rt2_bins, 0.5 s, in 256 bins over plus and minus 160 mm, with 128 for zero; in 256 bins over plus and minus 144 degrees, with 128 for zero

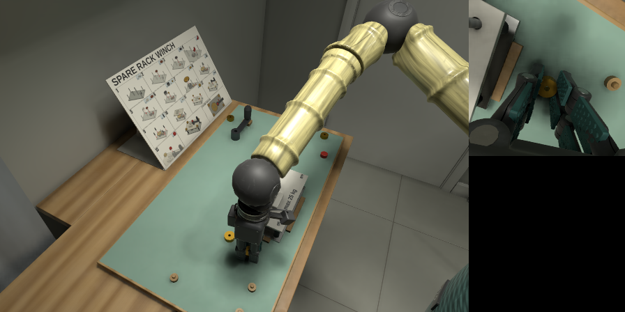R 540 124 38, 0 0 -100, -45 89 0, 20. Camera 309 439 701, 49 -54 -69, -73 -69 2

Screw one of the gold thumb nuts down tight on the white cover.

0 123 107 179 128 128 136 232
